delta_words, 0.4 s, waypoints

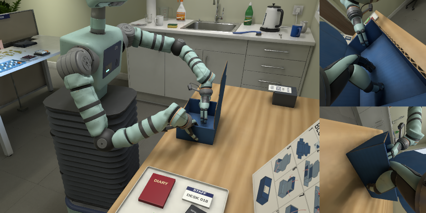R 155 636 892, 44 89 -11, 38 -7 92, 5, tips 10 31 103, 17 49 103, 3 48 105. L 204 643 1057, 0 100 0, 6 0 100, 43, tips 13 -11 104, 18 -67 105, 3 -67 105. Base. Camera 658, 0 48 88, 100 1 0

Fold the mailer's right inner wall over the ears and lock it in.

R right 2 down 3 near 1 tipaway 0 close 5t504512496i500499500m500494498 L right 1 down 1 tipaway 0 open 1t500500500i500499500m500500500 B500500500
